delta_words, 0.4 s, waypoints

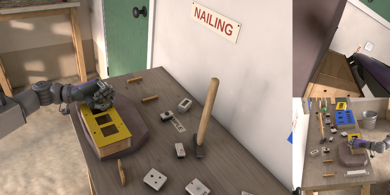R -91 497 589, 80 17 -58, 60 -27 75, 0, tips 16 43 102, 21 52 102, 7 34 81, -8 30 73, -17 31 65. Base. Camera 601, 2 62 79, 100 -3 0

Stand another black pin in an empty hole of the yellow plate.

R right 1 up 1 tipaway 0 open 1t502502499i500496497m500499498r500499497l501500499 B500500500
